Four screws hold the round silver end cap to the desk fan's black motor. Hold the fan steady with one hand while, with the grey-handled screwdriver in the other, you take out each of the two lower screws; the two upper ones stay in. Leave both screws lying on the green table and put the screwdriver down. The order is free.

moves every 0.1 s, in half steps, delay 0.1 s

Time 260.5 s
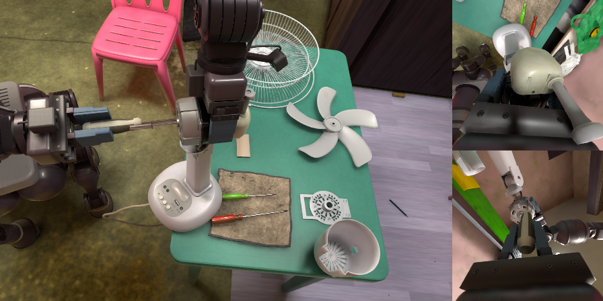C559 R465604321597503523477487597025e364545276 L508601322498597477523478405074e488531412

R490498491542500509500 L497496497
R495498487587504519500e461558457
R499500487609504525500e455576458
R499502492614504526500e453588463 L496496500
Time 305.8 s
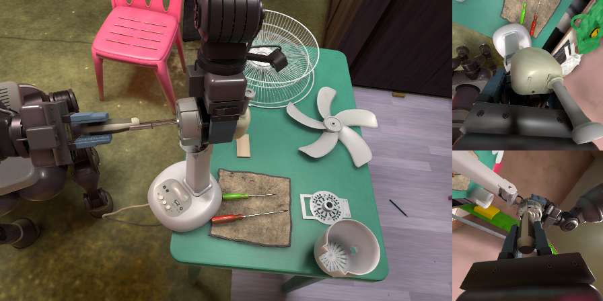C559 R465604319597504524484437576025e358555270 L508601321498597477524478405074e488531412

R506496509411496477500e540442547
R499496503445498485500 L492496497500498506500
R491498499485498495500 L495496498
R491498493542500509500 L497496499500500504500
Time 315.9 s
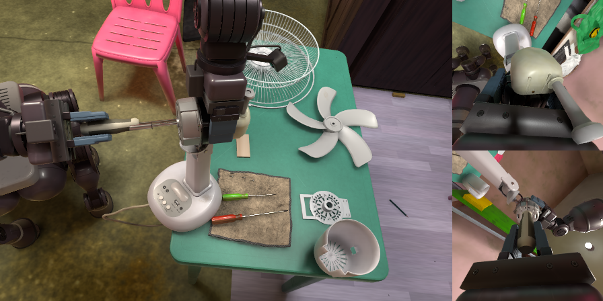C559 R465604320597504523481455587025e359553271 L508601322498597477524478405074e488531412

R498498505447498487500 L493496498500498506500
R491498499487498494500 L495496498
R491500493542500507500 L497496497500500504500
R493500488587502519500e459560456
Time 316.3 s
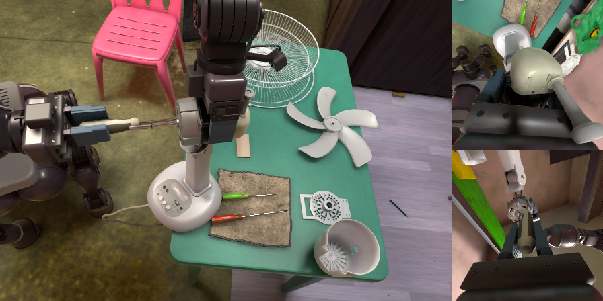C559 R464604321597503524477495597025e364545275 L508601322498597477524478405074e488531412

R497500488610504527500e453578456
R499500492614504528500e452588465
R499504496615504525500e453598474 L498496501
R499504496615504525500
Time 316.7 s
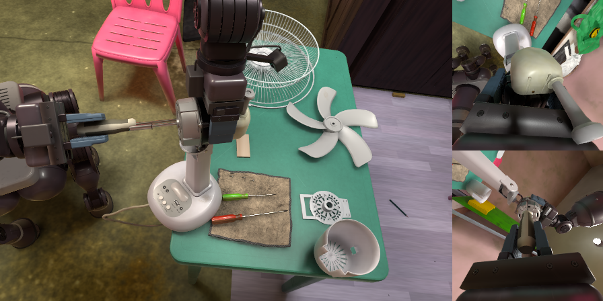C559 R463604319597504523486430570025e355560267 L508601321498597477524478405074e488531412

R499506498614504528500
R499504498614504528500
R496504501614506526500e465592516 L496496500
R497504503614506526500
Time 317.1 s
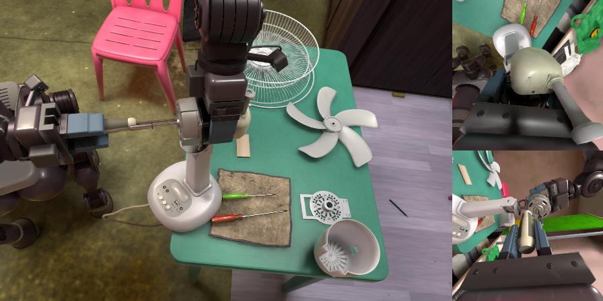C559 R464605318597504523505400495025e346581265 L508601322498597477524478405074e488531412

R498504505614504526500
R498508505615504525500e480572530
R498504507615504525500e485560527
R498502507614504526500
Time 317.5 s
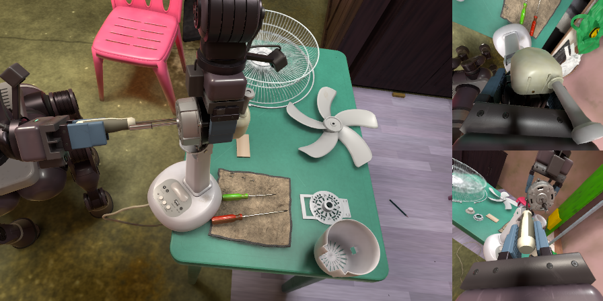C559 R463606319597504523521439423025e340597271 L508601322498597477524478405074e488531412

R498500507614504526500
R498498507614504526500
R497498508614504526500
R498498505607504526500
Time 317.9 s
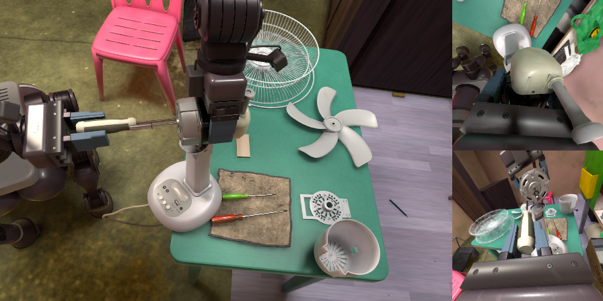C559 R463606320597504524522520405025e338607277 L508601322498597477524478405074e488531413

R498498505584504521500
R499498503555502513500
R498498501526500505500
hold
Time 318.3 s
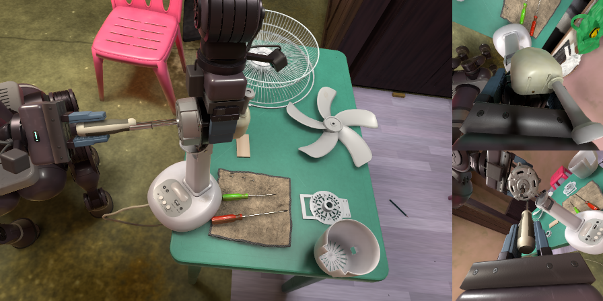C559 R463606321597504524513574434025e336614282 L508601322498597477524478405074e488531412

hold
hold
R505500502
R510500503
R510498504 L493496498500498506500
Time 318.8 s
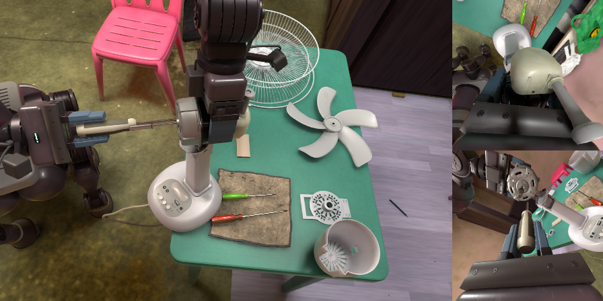C559 R463606321597504524513576436025e337614282 L508601322498597477524478405074e488531413

R508498503497500499500 L490496497
R507500502479500495500
R507500502455500490500
R508500499429498483500e512470482
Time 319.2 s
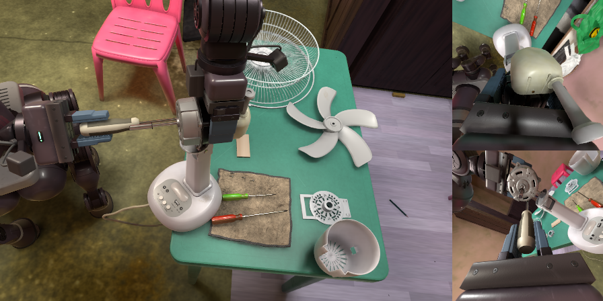C559 R464606322597504524514572432025e338613282 L508601322498597477524478405074e488531412

R508500499408496479500e514462475
R509500496393496474500e518456474
R509498496383496471500e516458476
R509496494379494471500e520452475
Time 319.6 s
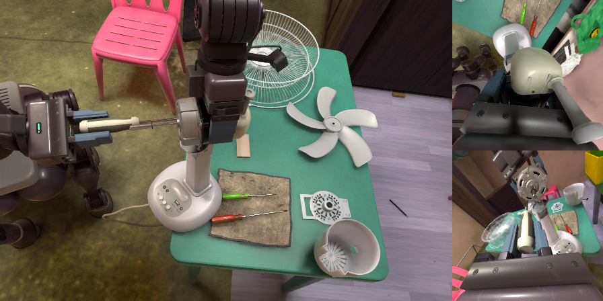C559 R464607321597504523522519404025e339607277 L508601322498597477523478405074e488531412

R509494494379496471500e520448475
R509492496380496468500
R509490496379496471500
R507488497379496471500
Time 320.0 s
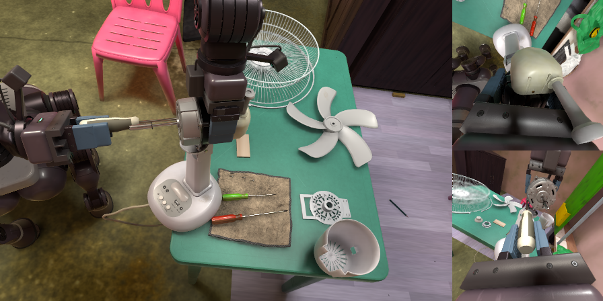C559 R465606320597504523521436426025e342596271 L508601321498597477523478405074e488531412

R507488497378496469500e534416482
R508490499380494468500e539410491
R508490499380494468500e544400497
R507490502380496468500e547398509
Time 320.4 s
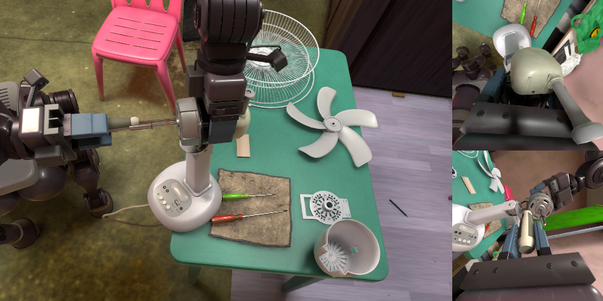C559 R465605319597505523504400502025e348578266 L508601321498597477523478405074e488531412

R506490504378496469500e551398521
R507490506378496469500e554400532
R507492508382496469500e553408541
R508496510394496471500e549424547
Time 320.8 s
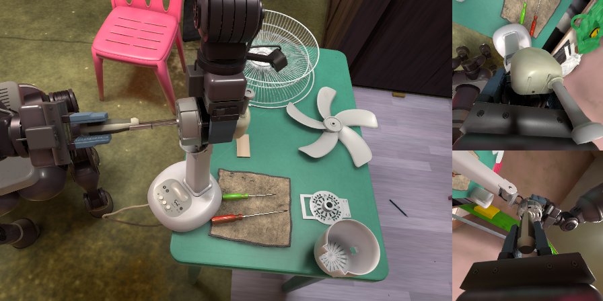C559 R464604320597504523484437576025e357557269 L508601322498597477523478405074e488531412

R506496509411496477500e539442545
R498498505447496487500e521464526 L492496497
R491498499486498497500 L495496498500498506500
R491500493542500507500 L497496499500500504500
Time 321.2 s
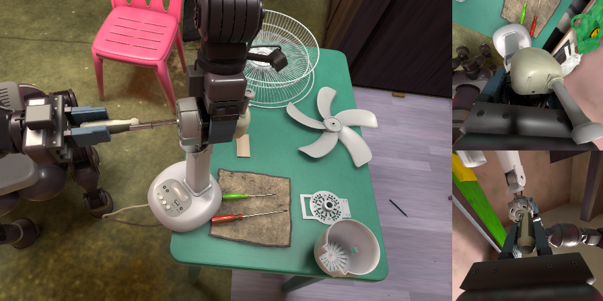C559 R464604321597504523477495597025e364543276 L508601322498597477524478405074e488531412

R495498487587504519500e458562454
R497500488611504525500e451582453
R499500492614504526500e453588463
R498504494614504528500e452596472
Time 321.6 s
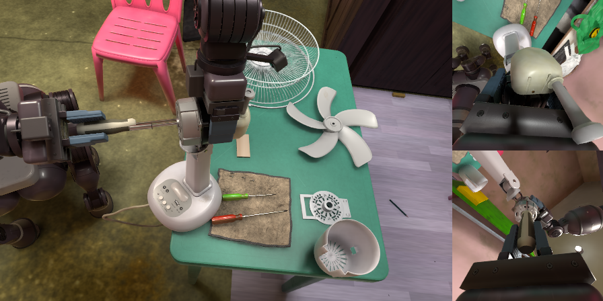C559 R463604319597503523482446582025e358554269 L508601321498597477524478405074e488531412

R499504496616504527500
R497504499615504525500e457604494
R498506501614504526500
R500504500614504526500
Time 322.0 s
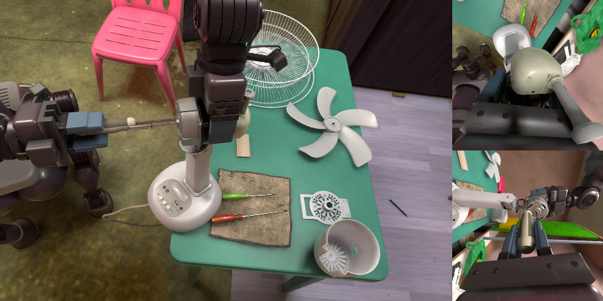C559 R463605318597504523500401515025e348575265 L508601321498597477524478405074e488531412

R499506503615504525500
R497504503614506526500e475576525
R498504505614504528500
R498502507614504526500
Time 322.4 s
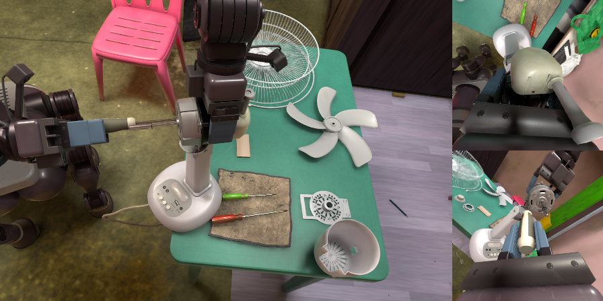C559 R463606319597504523517424438025e341594269 L508601321498597477524478405074e488531412

R497504508614504526500
R497502508614504526500
R498500507614504526500e491540527
R498498507614504526500
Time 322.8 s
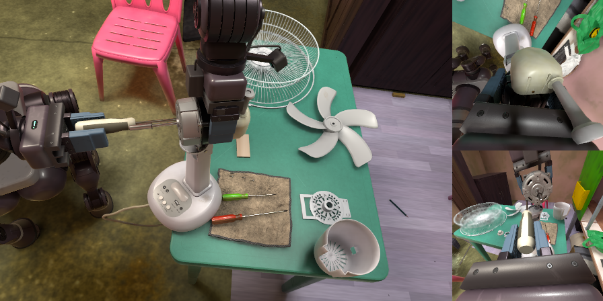C559 R463606320597504523524498403025e338605275 L508601321498597477524478405074e488531412

R498496505609504525500
R498498505584504521500
R499498503553502513500
R500498500526502505500
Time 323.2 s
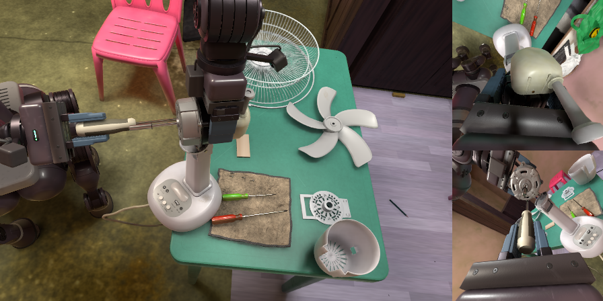C559 R463606321597504524515568428025e337612281 L508601321498597477524478405074e488531412

hold
hold
hold
R505500502
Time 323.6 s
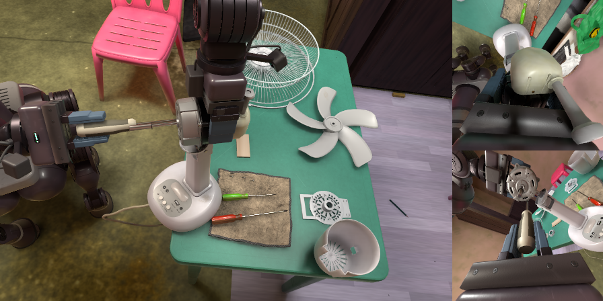C559 R463606321597504523512576437025e336614282 L508601321498597477524478405074e488531412

R508500503
R510498504 L493496498500498506500
R510498503497500499500 L490496497
R507498502479500495500 L488494498500498506500
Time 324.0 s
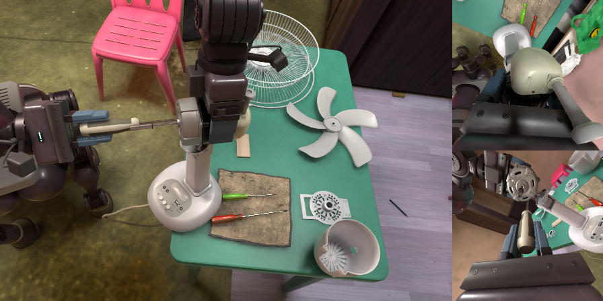C559 R464606322597504523512576436025e337614283 L508601322497597477524478405074e488531412

R507500502455498490500
R508500499429496483500
R510500498407496477500
R509500496393496474500e518460474
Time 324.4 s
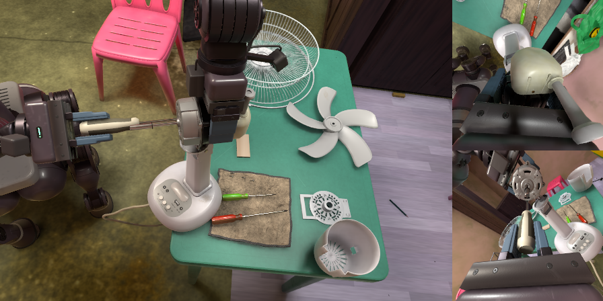C559 R464606321597504524519547414025e338611280 L508601322498597477523478405074e488531413

R509498496383496471500e519454473
R509496494379496471500
R509494496379496471500
R509492496379496471500
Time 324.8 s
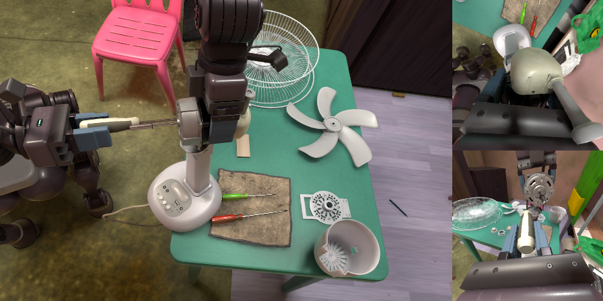C559 R464607320597504523523464409025e340602274 L508601322498597477523478405074e488531413

R507490497379496471500e529428476
R507490497379496471500e532416479
R507490497378496469500e536410483
R508490499378496469500
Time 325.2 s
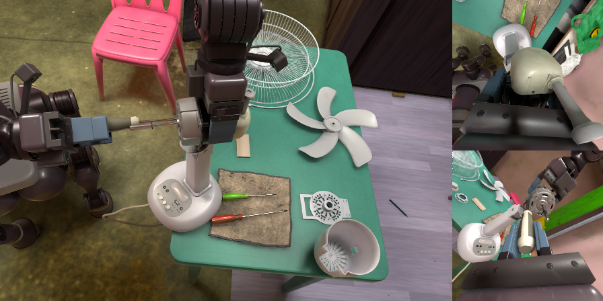C559 R465606319597504523511405470025e345587268 L508601322498597477523478405074e488531413

R509490501378496469500
R507490502380496470500e549396511
R508490503380496470500e554394522
R507492506378496469500e555396534
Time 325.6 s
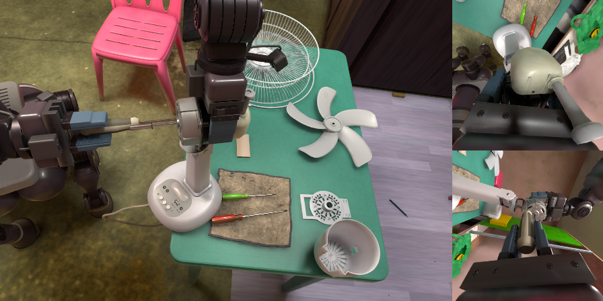C559 R464605319597504523491415552025e352567267 L508601322498597477524478405074e488531412

R507494506380496470500e554408545
R507494508393496474500e547422548
R506496509411498477500e540440547 L490494497
R499498503447498485500 L492494497500498506500
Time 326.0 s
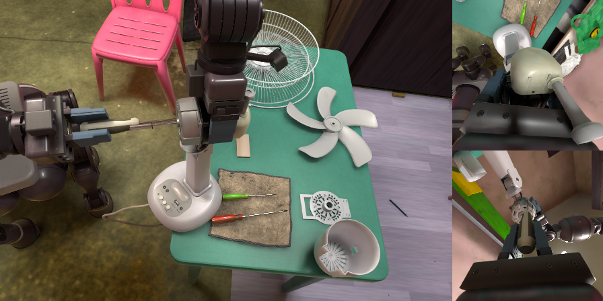C559 R464604320597504523478480596025e362547274 L508601322498597477523478405074e488531413

R490498497487498494500 L495496498
R491498493542500509500 L497496497500500504500
R494500490588504521500e461558455
R498500490609504525500e454578454 L497496499
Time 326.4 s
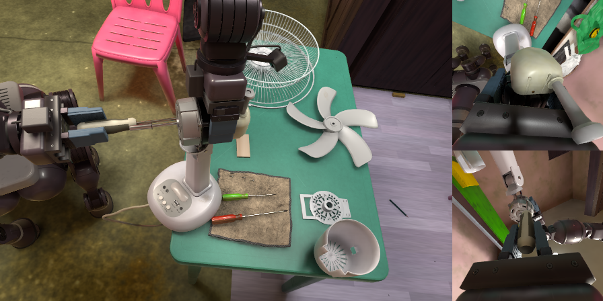C559 R463604320597503523478475594025e363545275 L508601321498597477524478405074e488531412

R501500491614504526500e452586461
R500502494615504525500e451596470
R499504496615504525500
R497504499615504525500e455602490
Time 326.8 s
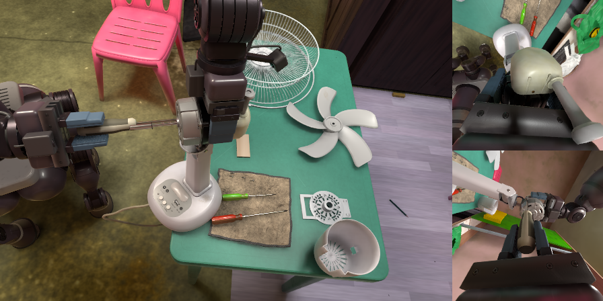C559 R463605319597503523492411545025e353563266 L508601322498597477524478405074e488531412

R497506499614504526500
R498506501614504526500
R499506503615504525500e469590519
R498504505615504525500
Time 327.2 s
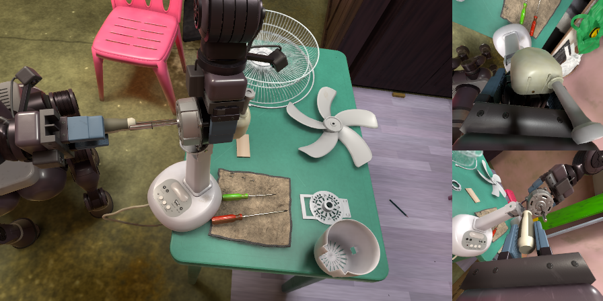C559 R463606318597504523512407465025e345584266 L508601321498597477524478405074e488531412

R498504505614504526500
R498504507614504526500
R498502507614504526500
R498500507614504526500
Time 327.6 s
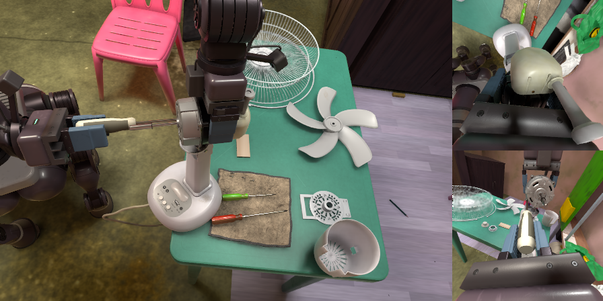C559 R463607319597504523523467408025e340599272 L508601321498597477524478405074e488531412

R497500508614504526500
R497498508614504526500e490540530
R498498505608504524500
R500496504583504519500
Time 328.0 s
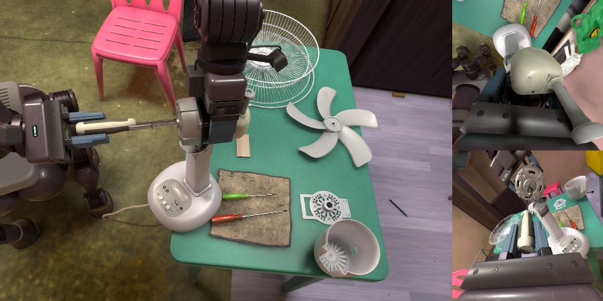C559 R463606321597504523518549415025e337609278 L508601321498597477524478405074e488531412

R499498503555502513500
R498498501526500505500
R497500499509500501500
hold
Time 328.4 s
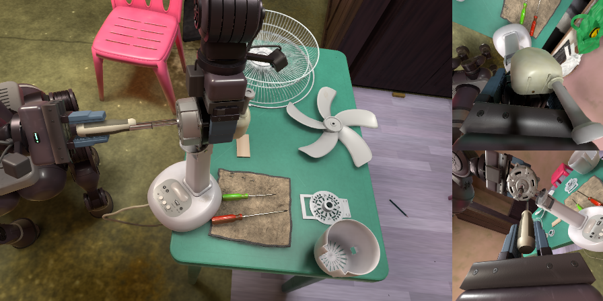C559 R463606321597504524512576437025e336613282 L508601321498597477524478405074e488531412

R500498500
hold
R505500502
R508498503 L496496500
R510498504 L493496498500498506500
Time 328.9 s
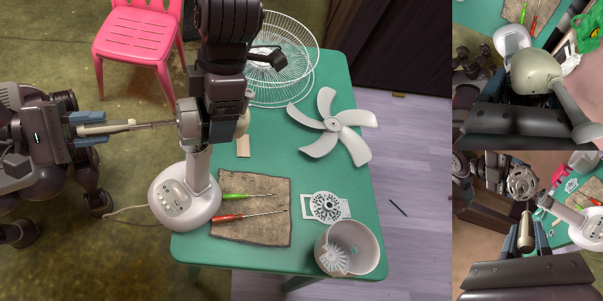C559 R463606321597504523512576437025e337614282 L508601321498597477524478405074e488531412

R510498503496500500500 L490496497
R507500502479500495500
R507500502455498490500
R508500499429498483500
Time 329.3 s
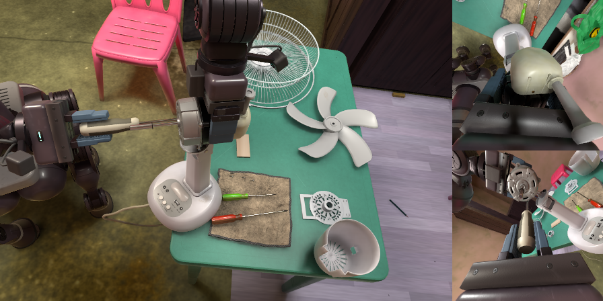C559 R464606321597504523513573432025e338613282 L508601322498597477523478405074e488531412

R510500498408496479500e516462476
R509500496391496475500e519454471
R509498494383496471500
R509496494379496473500
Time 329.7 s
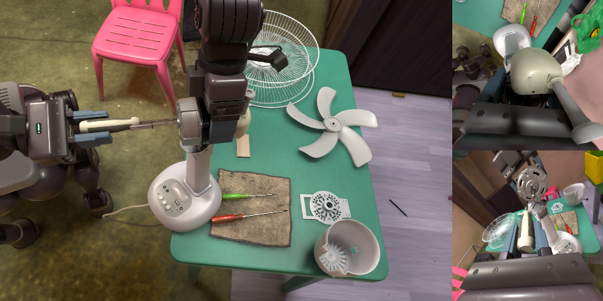C559 R464607321597504523522518404025e339606277 L508601322498597477523478405074e488531412

R509494496379496471500
R509492496379496471500e525436475
R509492496379496471500e530428477
R509488496379496471500e534412478
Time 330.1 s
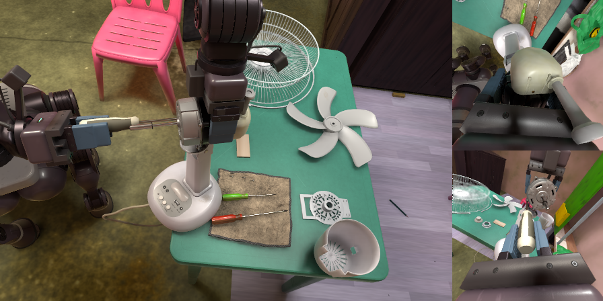C559 R464606320597504523520436426025e342596271 L508601322498597477523478405074e488531412

R507490497378496469500e537412485
R508490499378496469500e542402492
R508490499378496469500e546398503
R509490501380496468500e549396515
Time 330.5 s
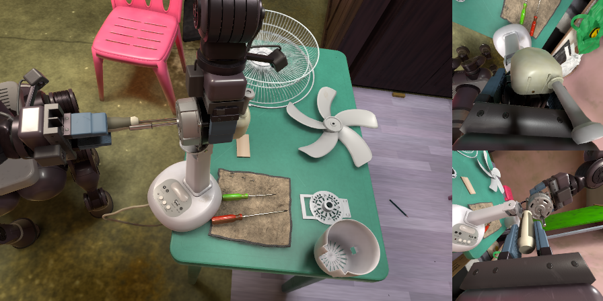C559 R464605319597504523504400502025e349576266 L508601321498597477523478405074e488531412

R508490503378496469500e553396524
R509490505378496469500e553402537
R507492506380496470500e553412546
R507494508395496473500e548426550
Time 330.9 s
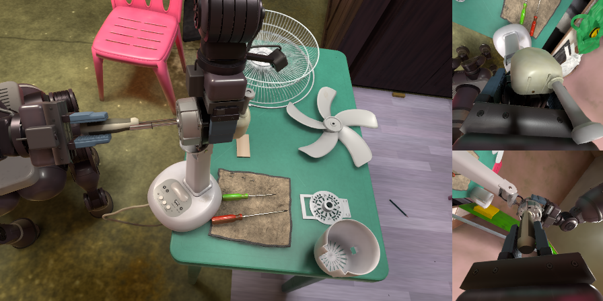C559 R464605320597504523484437576025e358554270 L508601322498597477523478405074e488531412

R506496509413496476500e541444548
R500498504447498485500e523468530 L493496498
R491498499485498495500 L495496498500498506500
R491498493542500509500
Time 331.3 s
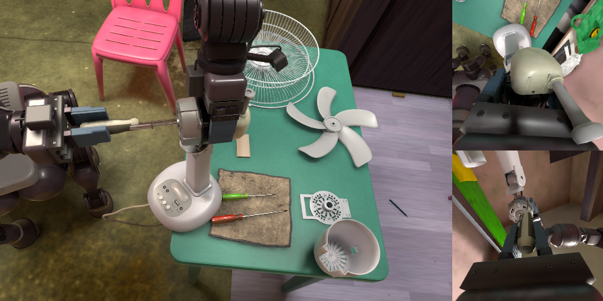C559 R464604321597503523478495597025e366542278 L508601322498597477524478405074e488531412

R495498487587504519500e459558452 L497496497
R499500487611504525500e452578450
R499500492615504525500e451586457
R498502494615504525500e452594465 L496496500
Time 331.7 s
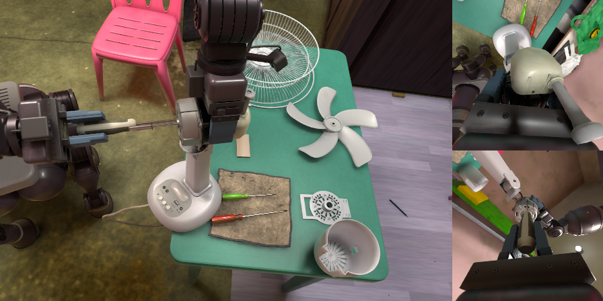C559 R463604319597503523482446583025e359552270 L508601321498597477524478405074e488531412

R497504497614504526500
R499504498614504526500
R500504500615504525500e457600500
R498504501615504525500
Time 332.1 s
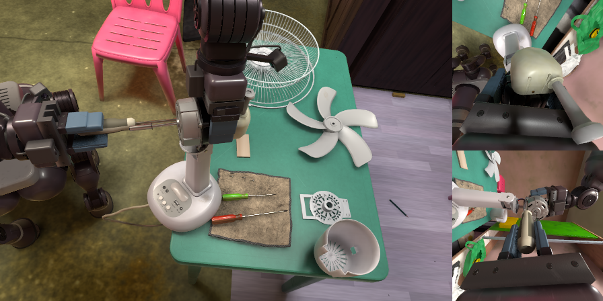C559 R463605318597504523500401516025e349572265 L508601321498597477524478405074e488531412

R497506503614504526500
R498506505614504526500
R498504505615504525500
R498504507615504525500e481562527
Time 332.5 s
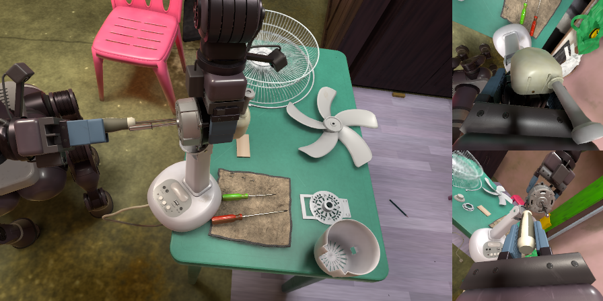C559 R463606319597504523517423438025e342592268 L508601321498597477524478405074e488531412

R498504507614504526500
R498500505614504526500
R496500506614504526500
R497498508614504526500
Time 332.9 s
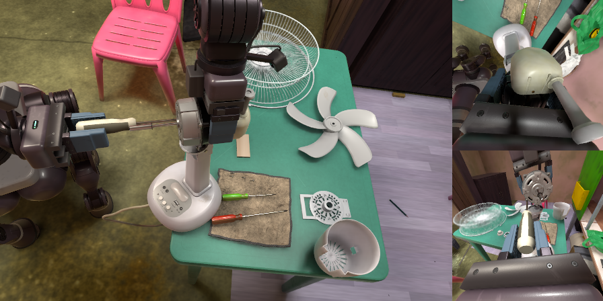C559 R463607320597504523523498403025e339604274 L508601321498597477524478405074e488531412

R498498507609504525500
R500496504583504519500
R499496503554502511500
R498498501526500505500
